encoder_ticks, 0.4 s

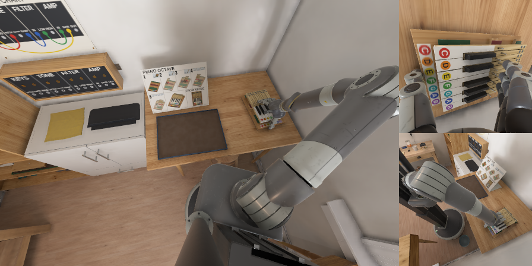R joints 36 57 21 99 5 14 -67, 670 -136 60, 35 19 -92, 81 44 40, 152, tips 0 -105 169, 30 91 178, 0 90 178, -30 91 178. Torso joints 911. Base. Camera -3 170 919, 43 11 -90, 25 -97 0
2461,2700,2284,3173,2105,2209,1287,152,0,-105,169,30,91,178,0,90,178,-30,91,178,911,0,0,2048

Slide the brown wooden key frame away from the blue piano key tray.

2413,2724,2277,3112,2112,2218,1312,151,0,-59,186,30,91,177,0,91,178,-30,91,177,911,0,0,2048
